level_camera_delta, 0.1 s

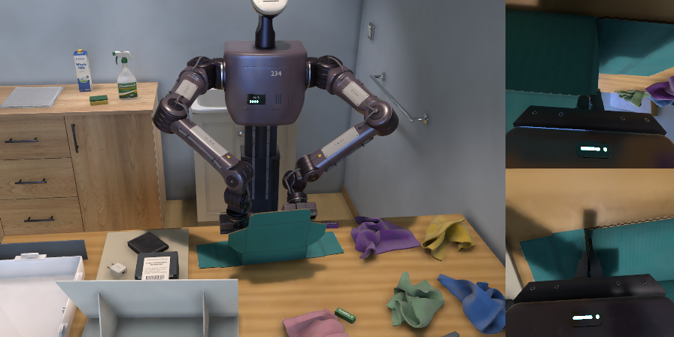R -44 1045 1400, -2 99 14, 99 0 13, 3. L 174 1017 1395, 11 60 -79, 99 1 14, 3. Base. Camera 1067, 0 48 88, 100 -1 0

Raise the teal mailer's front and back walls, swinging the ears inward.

R500504499498500500502 L499515505503502500501 B500500500
